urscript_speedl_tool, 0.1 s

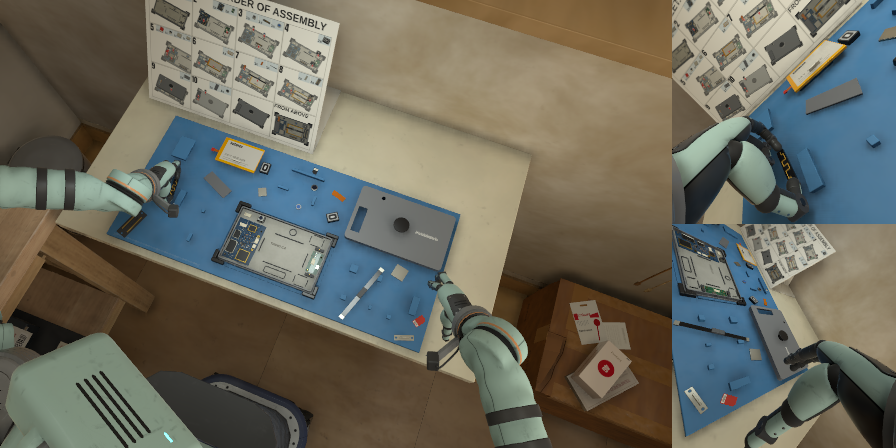R 218 872 178, 0 100 -1, -15 1 99, 81, tips 13 -10 103, 18 89 104, 3 90 105. L -324 985 465, 1 100 0, -18 0 -98, 25, tips 13 -14 90, 13 -65 91, 6 -37 58. Base. Camera 996, 3 93 36, 100 -3 0

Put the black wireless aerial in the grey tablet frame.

speedl(in_tool([0.001, -0.004, -0.001, 0.00, 0.00, 0.00]), a=5) # right
rq_move(0) # right
set_thumb([0.000, 0.000, 0.000]) # right
set_index([0.000, 0.000, 0.000]) # right
set_middle([0.000, 0.000, 0.000]) # right
speedl(in_tool([0.000, 0.000, 0.000, 0.00, 0.00, 0.00]), a=5) # left
rq_move(223) # left
set_thumb([0.000, 0.000, 0.000]) # left
set_index([0.000, 0.000, 0.000]) # left
set_middle([0.000, 0.000, 0.000]) # left
set_base([0.000, 0.000, 0.00])
